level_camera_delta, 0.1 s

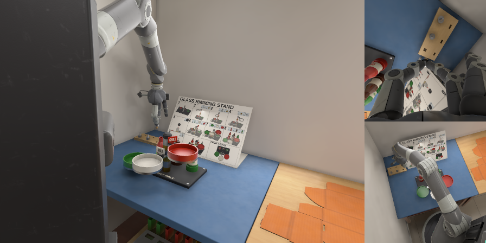R -119 352 1174, 1 100 8, 13 -8 99, 2, tips 0 -14 176, 30 102 174, 0 12 178, -30 106 171. Base. Camera 499, 1 29 96, 100 -5 0

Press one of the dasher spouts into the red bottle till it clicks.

R507477464499500500498t500508497i500499501m500488495r500497502 B500500500
